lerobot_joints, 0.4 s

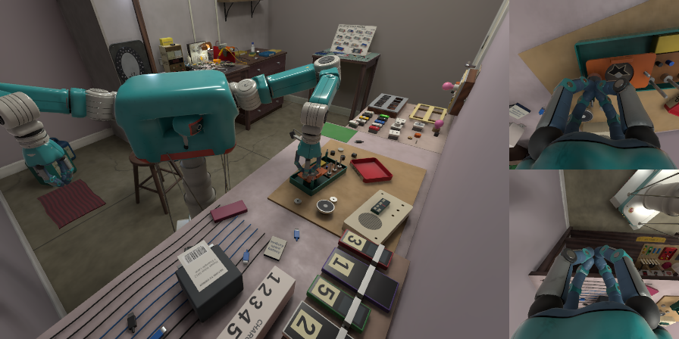R joints 105 90 -84 124 113 -88 -33, 369 -318 177, 0 1 -100, 3 100 1, 5, tips 0 -9 124, 9 0 124, 0 9 123, -9 0 123. L joints 70 103 -68 123 -79 78 -167, 357 430 81, 0 -1 -100, -92 39 -1, 0, tips 0 6 120, 7 0 119, 0 -6 119, -7 0 119. Torso joints 338. Base. Camera 984 138 598, -79 13 -60, 18 98 -2
{"right_j1.pos": 105.4, "right_j2.pos": 89.6, "right_j3.pos": -83.6, "right_j4.pos": 123.9, "right_j5.pos": 112.8, "right_j6.pos": -88.0, "right_j7.pos": -33.3, "right_grip.pos": 4, "right_thumb_x.pos": 0.0, "right_thumb_y.pos": -9.0, "right_thumb_z.pos": 123.5, "right_index_x.pos": 9.4, "right_index_y.pos": 0.0, "right_index_z.pos": 123.7, "right_middle_x.pos": 0.0, "right_middle_y.pos": 9.0, "right_middle_z.pos": 123.4, "right_ring_x.pos": -9.4, "right_ring_y.pos": 0.0, "right_ring_z.pos": 122.8, "left_j1.pos": 69.8, "left_j2.pos": 103.3, "left_j3.pos": -68.3, "left_j4.pos": 123.0, "left_j5.pos": -78.7, "left_j6.pos": 77.9, "left_j7.pos": -166.9, "left_grip.pos": 0, "left_thumb_x.pos": 0.0, "left_thumb_y.pos": 6.2, "left_thumb_z.pos": 119.5, "left_index_x.pos": 6.6, "left_index_y.pos": 0.0, "left_index_z.pos": 119.3, "left_middle_x.pos": 0.0, "left_middle_y.pos": -5.7, "left_middle_z.pos": 118.9, "left_ring_x.pos": -6.6, "left_ring_y.pos": 0.0, "left_ring_z.pos": 119.1, "t1.pos": 338.4, "forward.pos": 0.0, "left.pos": 0.0, "turn_left.pos": 0.0}

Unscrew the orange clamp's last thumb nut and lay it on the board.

{"right_j1.pos": 105.4, "right_j2.pos": 89.6, "right_j3.pos": -83.6, "right_j4.pos": 123.9, "right_j5.pos": 112.8, "right_j6.pos": -88.0, "right_j7.pos": -33.3, "right_grip.pos": 3, "right_thumb_x.pos": 0.0, "right_thumb_y.pos": -8.8, "right_thumb_z.pos": 123.4, "right_index_x.pos": 9.8, "right_index_y.pos": 0.0, "right_index_z.pos": 123.4, "right_middle_x.pos": 0.0, "right_middle_y.pos": 9.2, "right_middle_z.pos": 122.7, "right_ring_x.pos": -9.1, "right_ring_y.pos": 0.0, "right_ring_z.pos": 122.6, "left_j1.pos": 68.1, "left_j2.pos": 102.8, "left_j3.pos": -68.6, "left_j4.pos": 122.9, "left_j5.pos": -79.7, "left_j6.pos": 76.3, "left_j7.pos": -150.8, "left_grip.pos": 0, "left_thumb_x.pos": 0.0, "left_thumb_y.pos": -2.1, "left_thumb_z.pos": 113.7, "left_index_x.pos": -7.2, "left_index_y.pos": 0.0, "left_index_z.pos": 109.4, "left_middle_x.pos": 0.0, "left_middle_y.pos": 8.4, "left_middle_z.pos": 108.8, "left_ring_x.pos": 7.2, "left_ring_y.pos": 0.0, "left_ring_z.pos": 109.3, "t1.pos": 338.4, "forward.pos": -0.2, "left.pos": 0.0, "turn_left.pos": 0.0}
